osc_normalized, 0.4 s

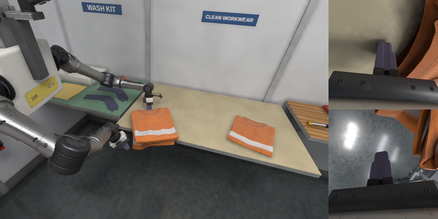R 463 -10 818, 46 21 -86, 78 37 50, 0. L 553 405 819, 4 -19 -98, 22 -96 20, 0. Base. Camera 675 -665 1555, 0 82 -57, 100 3 5

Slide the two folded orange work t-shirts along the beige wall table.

[0.077, -0.160, 0.008, 0.003, 0.006, 0.358, 1.00, 0.077, 0.014, 0.001, 0.029, 0.006, -0.038, 1.00, 0.000, 0.000, 0.000]
